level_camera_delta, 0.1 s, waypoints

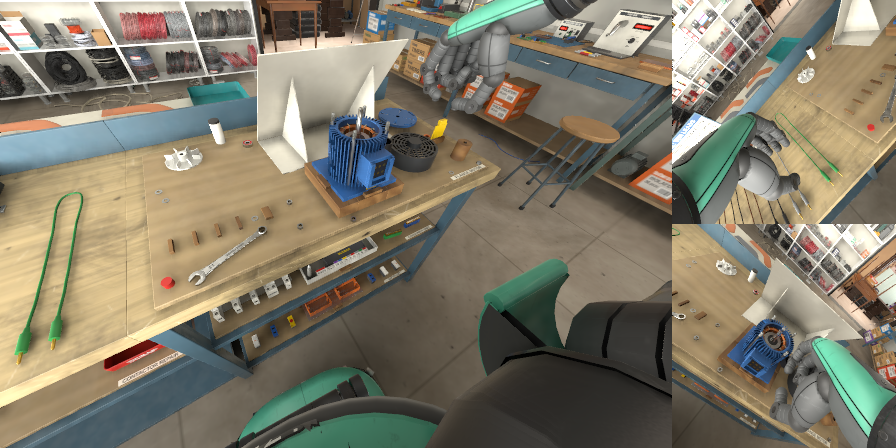R 169 137 346, -2 100 1, -56 -1 83, 11, tips 18 29 106, 17 66 108, 7 43 74, -10 40 66, -22 39 60. L -428 134 71, -1 100 0, 24 0 -97, 40, tips 15 -19 124, 21 -74 126, 4 -75 125, -12 -75 122, -27 -77 109. Base. Head -25 43. Camera 413, 4 77 64, 100 -5 0

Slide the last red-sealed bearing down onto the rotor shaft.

R494501503500500499501t500499500i500500499m500500499r500500500l501500499 L493503503500499498501t500501500i500500500m500500500r500500500 B499495493
